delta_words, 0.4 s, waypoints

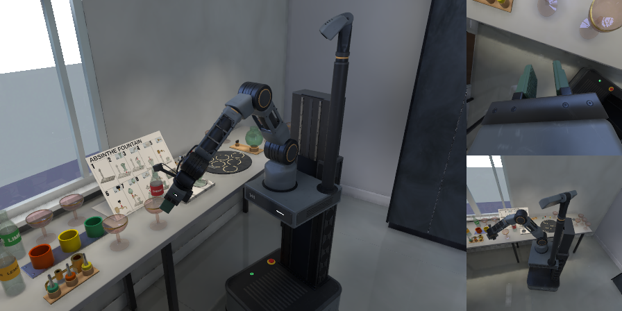R -238 598 950, -57 82 7, 14 0 99, 31. Base. Camera 811, -1 40 92, 100 2 0

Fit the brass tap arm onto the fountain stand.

R away 1 B614490400
